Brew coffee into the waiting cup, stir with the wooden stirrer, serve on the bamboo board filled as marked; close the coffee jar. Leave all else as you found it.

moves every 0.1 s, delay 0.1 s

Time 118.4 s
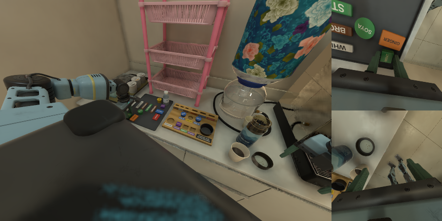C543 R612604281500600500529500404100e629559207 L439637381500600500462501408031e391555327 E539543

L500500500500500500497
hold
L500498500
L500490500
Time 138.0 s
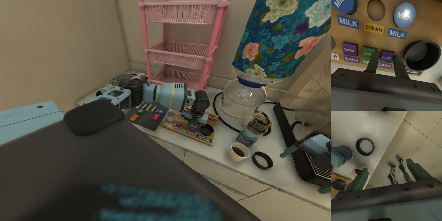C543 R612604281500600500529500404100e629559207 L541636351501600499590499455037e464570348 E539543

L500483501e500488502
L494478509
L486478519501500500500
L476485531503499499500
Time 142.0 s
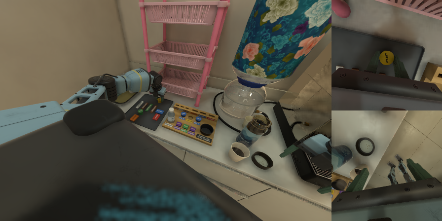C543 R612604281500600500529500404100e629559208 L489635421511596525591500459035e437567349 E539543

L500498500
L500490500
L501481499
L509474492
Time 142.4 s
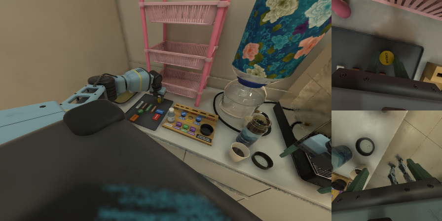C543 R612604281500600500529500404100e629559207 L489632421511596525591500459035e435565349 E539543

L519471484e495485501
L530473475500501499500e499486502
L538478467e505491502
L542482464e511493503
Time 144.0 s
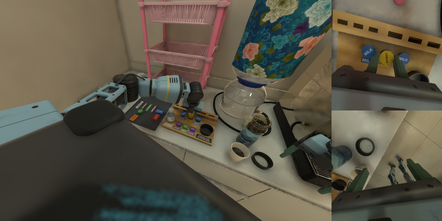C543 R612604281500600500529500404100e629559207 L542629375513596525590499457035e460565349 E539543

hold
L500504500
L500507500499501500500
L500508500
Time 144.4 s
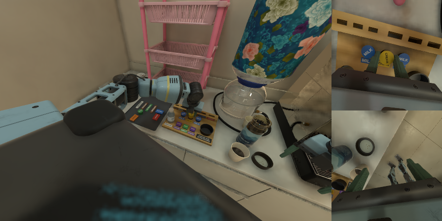C543 R612604281500600500529500404100e629559207 L542631375513596525590499456035e460566349 E539543

L500508500500500500500
L500508500
L500507500
L500504500
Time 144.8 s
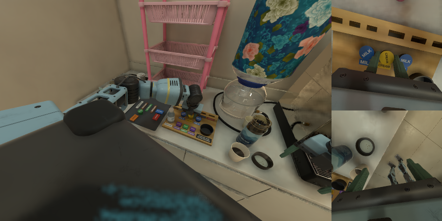C543 R612604281500600500529500404100e629559207 L542634375513596524590499456035e460568349 E539543

hold
hold
L500500500500500500507
hold
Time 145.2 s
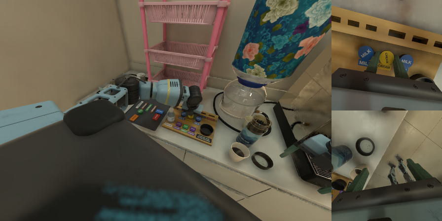C543 R612604281500600500529500404100e629559207 L542635375513596524590499456039e460568349 E539543

hold
hold
L500498500
L500490500
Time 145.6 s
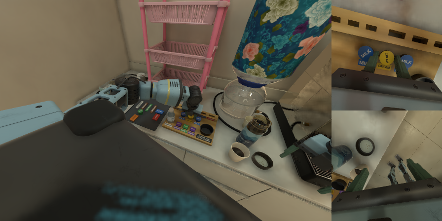C543 R612604281500600500529500404100e629559207 L542635375513596524590499456042e460568349 E539543

L500480500
L499470500
L495463500499500501500e494480504
L481462501495500503500e485478504
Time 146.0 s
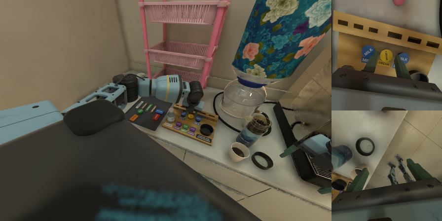C543 R612604281500600500529500404100e629559207 L541625375513596524590499456042e459562350 E539543

L465466502490500505500e476481503
L452470502487500507500
L445474501485501508500
L441482502485501508500
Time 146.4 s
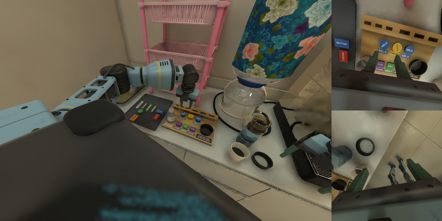C543 R612604281500600500529500404100e629559207 L525610376505599509590500456042e446555351 E539543

L439490502485500508500
L438500502484500509500
L437508501483501509500
L439516501482501509500
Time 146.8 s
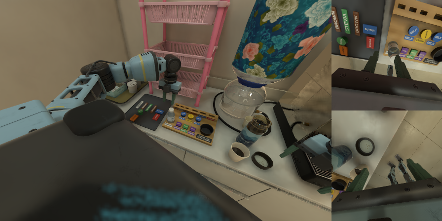C543 R612604281500600500529500404100e629559207 L494608377492598483589500454042e432555349 E539543

L441521501483500509500e483505495
L443524501484500509500e486506496
L444525502485501508500e489509496
L446527501486501508500e494511498
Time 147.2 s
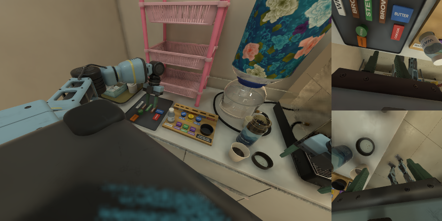C543 R612604281500600500529500404100e629559207 L469618377479589459589499453042e425559347 E539543

L449523502487501507500
L460519501490501506500
L473513501493500505500
L487506500
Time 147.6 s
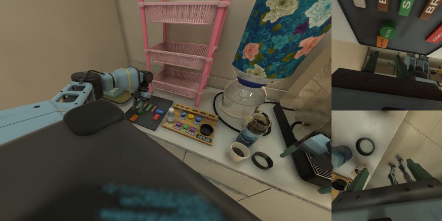C543 R612604281500600500529500404100e629559207 L451626378472579446588499453042e425563346 E539543

L497502500
hold
hold
hold
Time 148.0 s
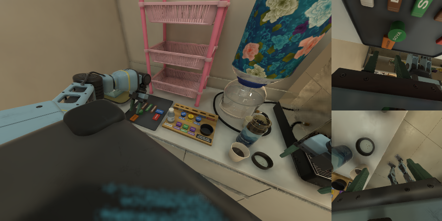C543 R612604281500600500529500404100e629559207 L450627378471579445588500453042e425563347 E539543

L500511501500501500500
L500522502
L500524501
L501520500
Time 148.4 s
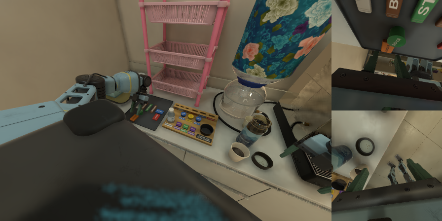C543 R612604281500600500529500404100e629559207 L450634378471579446588500452042e428566347 E539543

L500512500
L500504500500500500497
hold
L500500500500500500497
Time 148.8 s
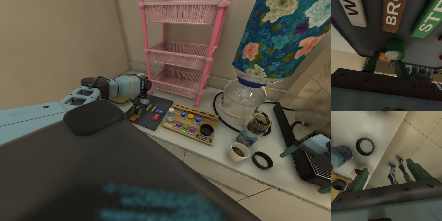C543 R612604281500600500529500404100e629559207 L450637379471579446588500452039e429568347 E539543

L500500500
L500500500500500500497
hold
L500498500
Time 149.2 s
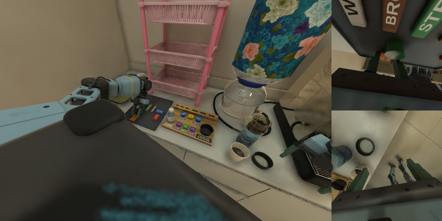C543 R612604281500600500529500404100e629559207 L450637379471579446588500452034e429568347 E539543

L500490500500500500497
L502481500501500500500
L512474501504500498500
L524470502507499495500
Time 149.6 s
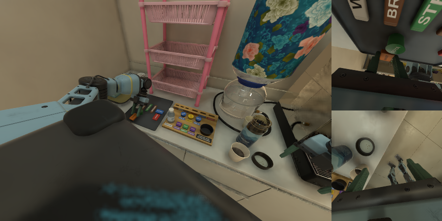C543 R612604281500600500529500404100e629559207 L451632378471579447588500452034e426565347 E539543

L539471504512498493500e496483501
L550475506515498491500
L554476506516499490500
L555477505517498490500
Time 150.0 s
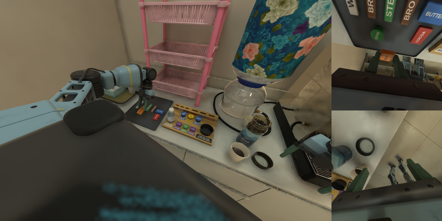C543 R612604281500600500529500404100e629559207 L472618381484592466589499454033e426558347 E539543

L556478506517498489500
L557481506517498489500
L559486507518498489500e517493505
L561492507518498489500
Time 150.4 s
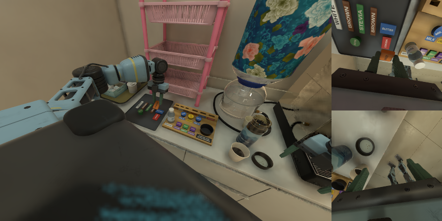C543 R612604281500600500529500404100e629559207 L498609383500600491590496457033e432555349 E539543

L561498507518498488500
L560504507519499488500
L559510506519499488500
L559515506519498489500
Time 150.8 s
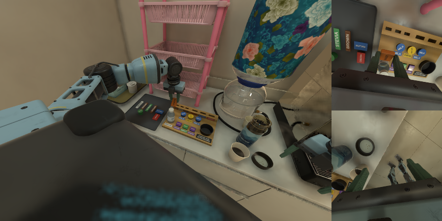C543 R612604281500600500529500404100e629559207 L521610386515598516590493457033e443557351 E539543

L557519506518498489500e531512500
L553520505516499490500e531513499
L541516504513499492500e525512498
L527513503510499494500
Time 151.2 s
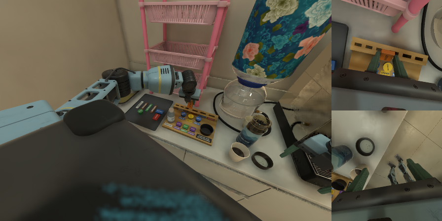C543 R612604281500600500529500404100e629559207 L547618388529586541590490458033e456563350 E539543

L513505503
L503503501
hold
hold
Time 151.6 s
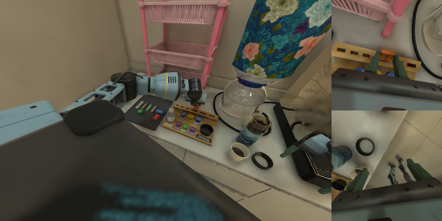C543 R612604281500600500529500404100e629559207 L551619388532583545590489458033e459564350 E539543

hold
hold
hold
L499501501
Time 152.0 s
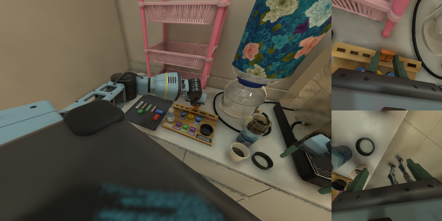C543 R612604281500600500529500404100e629559207 L550619389531583545590489458033e458564350 E539543

hold
hold
hold
L500499499500498500500
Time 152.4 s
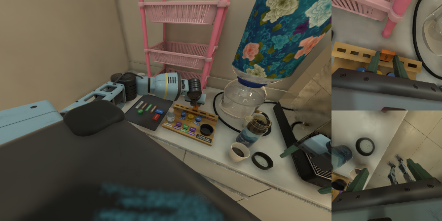C543 R612604281500600500529500404100e629559207 L550619389531583545590489458033e458564350 E539543

L500499498500497500500
L500503498
L500508500
L500508501
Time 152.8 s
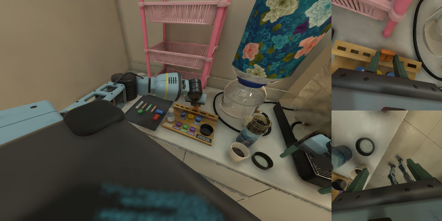C543 R612604281500600500529500404100e629559207 L550620388530583546591489460033e459565350 E539543

L499505501
L498503503
L498502504
L499502503
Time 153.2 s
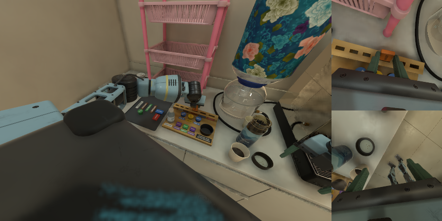C543 R612604281500600500529500404100e629559207 L550622389530583546591489460034e459566349 E539543

L499503500501500500500
L499504497507500499500
L499505494514500498500
L500505494516500497500
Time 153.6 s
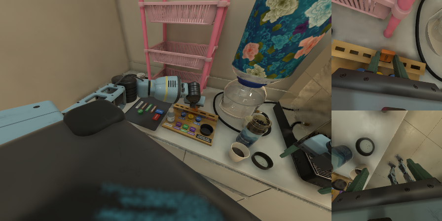C543 R612604281500600500529500404100e629559207 L549624389531579552591491459034e457568349 E539543

L500505494516500497500
L501505495514500498500
L501506496511500498500e502507497
L500508497506500499500e502505498
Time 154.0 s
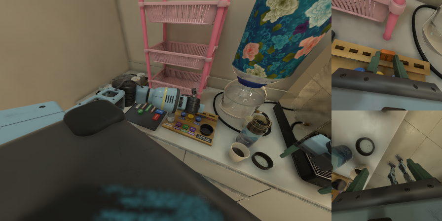C543 R612604281500600500529500404100e629559207 L549626386534565568591497458034e457572348 E539543

L500507499e502504499
L500506500500500500500e501503499
hold
L500500500
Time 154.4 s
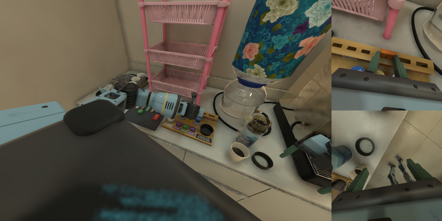C543 R612604281500600500529500404100e629559207 L550629386534562571591498458034e457573348 E539543

hold
hold
hold
hold
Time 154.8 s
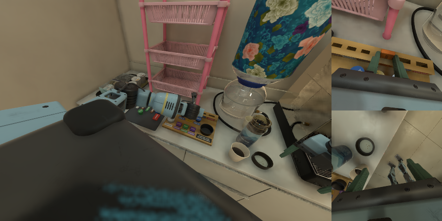C543 R612604281500600500529500404100e629559207 L550629386534562571591498458033e457573348 E539543

hold
hold
L500499500500500500508
hold
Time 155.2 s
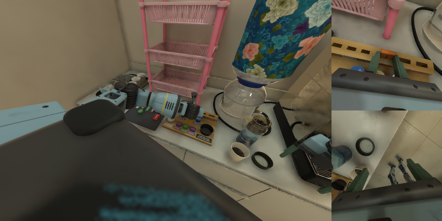C543 R612604281500600500529500404100e629559207 L550629386534562571591498458033e457573348 E539543

hold
hold
L500493500
L500479500
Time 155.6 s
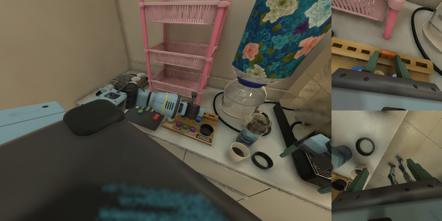C543 R612604281500600500529500404100e629559207 L550628386534562571591498458041e457573348 E539543

L496469500497500501500
L488469500492500504500e489477506
L477475501486499508500e484473506
L466480500478499511500
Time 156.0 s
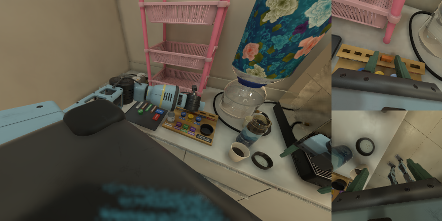C543 R612604281500600500529500404100e629559207 L546616386531569565591498458041e452564350 E539543

L459482498474500512500
L456485497472500513500
L455491497472500513506
L453499497472500513500
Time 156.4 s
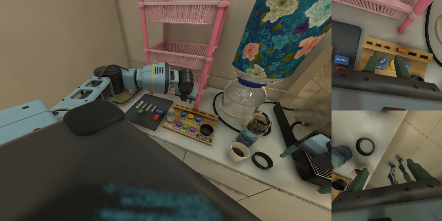C543 R612604281500600500529500404100e629559207 L526608385514595529591499459042e443556351 E539543

L454508496472499513500
L458513495472499513500
L460517495472500513500
L461521496473500513500
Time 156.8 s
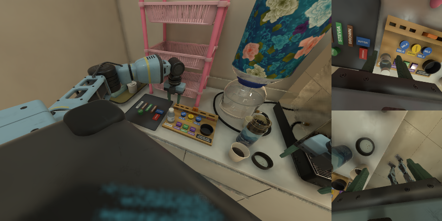C543 R612604281500600500529500404100e629559207 L506613383496599486591498459047e443557351 E539543

L461524496474500513500
L461527496475500513500
L466525497478500511500
L475518498484499508500
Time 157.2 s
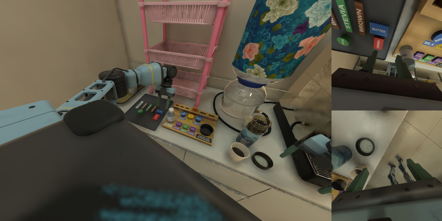C543 R612604281500600500529500404100e629559207 L492623381480587454591499459047e453565350 E539543

L484511499490500505500
L493505500496500503500
hold
L500500500
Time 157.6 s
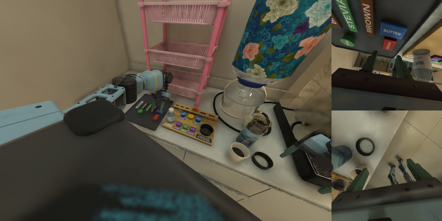C543 R612604281500600500529500404100e629559207 L486627381475579443592500460047e459568349 E539543

hold
hold
L501510499
L501520498
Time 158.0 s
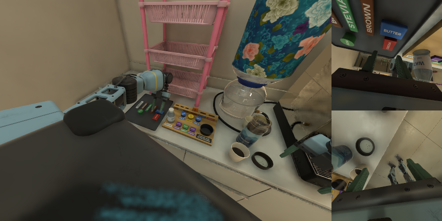C543 R612604281500600500529500404100e629559207 L486628381475579444592500460047e459568349 E539543

L501523498
L501519499
L500512500
L500504500500500500497
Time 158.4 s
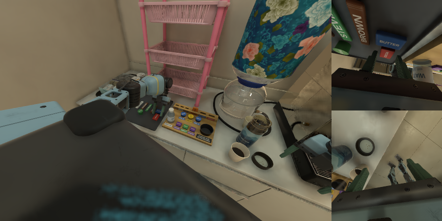C543 R612604281500600500529500404100e629559207 L486637380475579444592500460047e462573347 E539543

L500500500
L500500500500500500497
L500500500
L500500500500500500497
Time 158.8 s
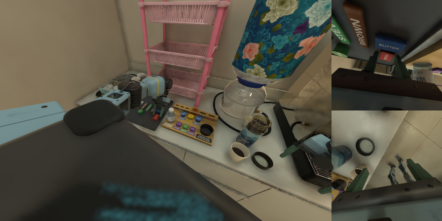C543 R612604281500600500529500404100e629559207 L486637380475579444592500460041e463573347 E539543

hold
L500500500500500500497
hold
L500500500500500500497
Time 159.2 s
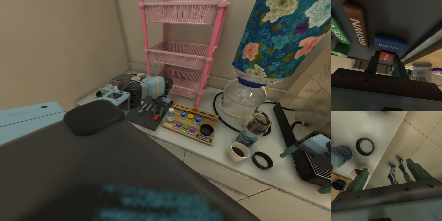C543 R612604281500600500529500404100e629559207 L486637380475579444592500460035e463573347 E539543

hold
L500498500
L500490500e495491503
L500480500500500500497
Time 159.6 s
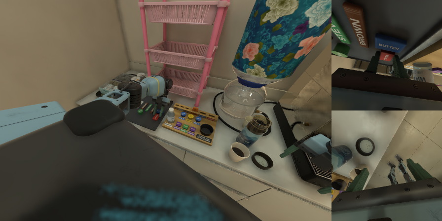C543 R612604281500600500529500404100e629559207 L486635380475579444592500460034e461571348 E539543

L500470500
L500463500
L502459500
L508459500501500499500e495469504
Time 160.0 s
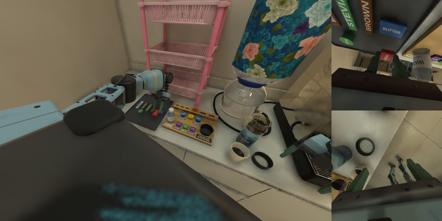C543 R612604281500600500529500404100e629559207 L486622380475579444592500460033e456563350 E539543

L519460500506500496500e494466503
L531461499512499493500e491471502
L542466498515499492500e497477501
L549473498516499492500e506481500
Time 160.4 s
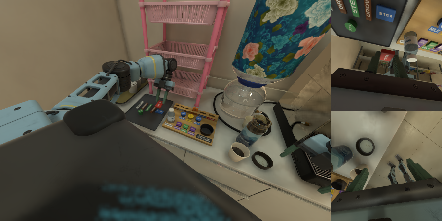C543 R612604282500600500529500404100e629559208 L497605380482587454592498460033e453550351 E538543

L555486497517499491500
L558497498519500489500
L558509498521500488500
L558515499523499487500
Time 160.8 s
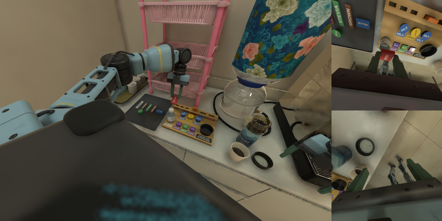C543 R612604281500600500529500404100e629559207 L524601379498599484592496460033e458547351 E539543

L558520499522499487500e515503498
L558522499521500487500e520505497
L558523499521500488500e524508496
L557524498521500488500e529511494
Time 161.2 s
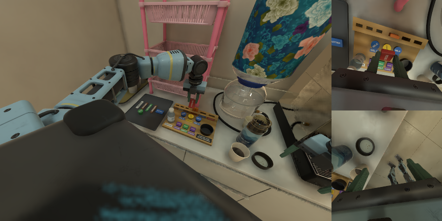C543 R612604281500600500529500404100e629559207 L550609378516597516591492460033e468549349 E539543

L555523497520500489500e531513492
L551519498519500489500e533513490
L540517499515500492500
L527510499510500494500
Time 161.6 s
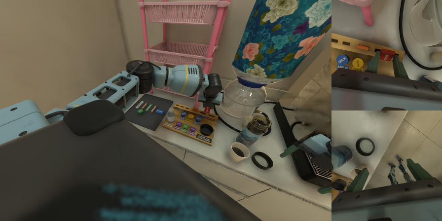C543 R612604281500600500529500404100e629559207 L572618377529586541590490458033e481554345 E539543

L512506500505500497500
hold
L500500501
hold
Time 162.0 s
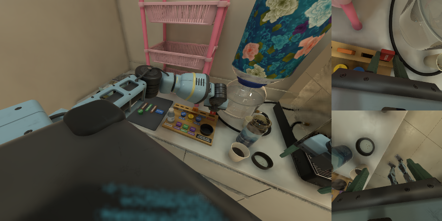C543 R612604281500600500529500404100e629559207 L575619377532584545590489457033e484556344 E539543

hold
L500501499501499500500
L500502499501498500500
L500505499
